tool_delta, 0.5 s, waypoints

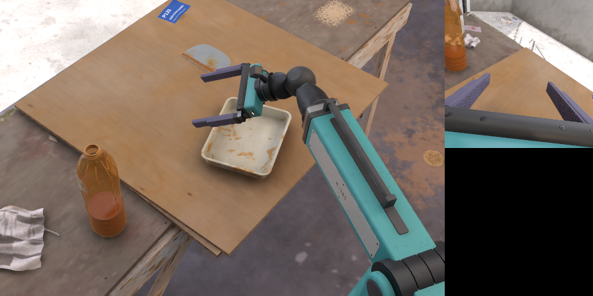R -31 1114 1066, -86 47 21, 14 -19 97, 128. Camera 1343, 1 77 63, 100 -2 0

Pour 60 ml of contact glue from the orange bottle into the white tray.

R527389548533487492500
